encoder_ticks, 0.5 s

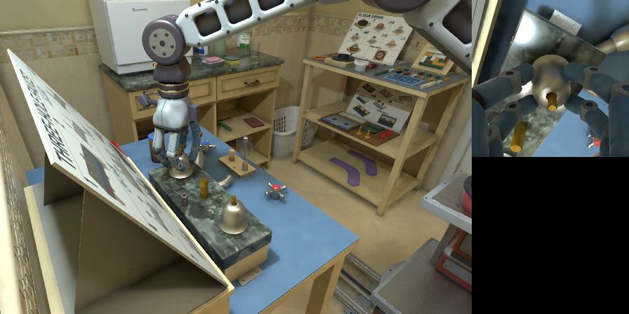R joints 42 51 62 0 67 109, 814 -481 115, 0 0 -100, -87 -49 0, 28, tips 19 -23 146, 18 21 146, -18 22 146, -18 -21 146. Torso joints 404. Base. Camera 1054 41 467, -52 -68 -52, -81 59 3
2528,2630,2755,2048,2809,3283,28,19,-23,146,18,21,146,-18,22,146,-18,-21,146,404,0,0,2048

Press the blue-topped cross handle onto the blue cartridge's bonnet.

2528,2620,2747,2048,2828,3288,39,18,-27,146,18,27,146,-18,27,147,-18,-27,147,404,0,0,2048
